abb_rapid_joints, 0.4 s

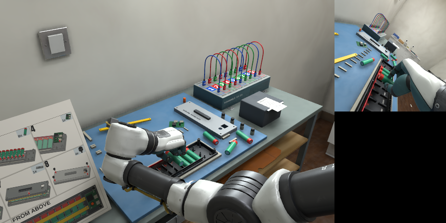R joints 39 -7 45 -61 -98 103, 535 -318 64, -5 -34 -94, -15 -93 34, 5, tips 16 32 124, 16 60 125, 6 45 62, -10 43 56, -22 42 51. Torso joints 430. Base. Camera 124 170 595, 57 -64 -51, -75 -66 -1
MoveAbsJ [38.6,-6.6,45.4,-60.7,-98.0,102.6], vmax, fine, tool0;
g_MoveTo 5.3;
Set_thumb [16.2,32.0,124.0];
Set_index [16.1,59.5,125.2];
Set_middle [6.5,45.0,62.2];
Set_ring [-10.3,42.8,56.1];
Set_little [-21.9,41.6,51.0];
Set_torso [429.8];
Set_base [0.0,0.0,0.0];

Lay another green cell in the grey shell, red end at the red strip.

MoveAbsJ [38.8,-6.3,45.3,-60.5,-98.1,102.6], vmax, fine, tool0;
g_MoveTo 0.0;
Set_thumb [17.4,42.0,121.0];
Set_index [17.7,50.3,122.1];
Set_ring [-10.6,42.2,55.9];
Set_little [-21.2,40.9,51.1];
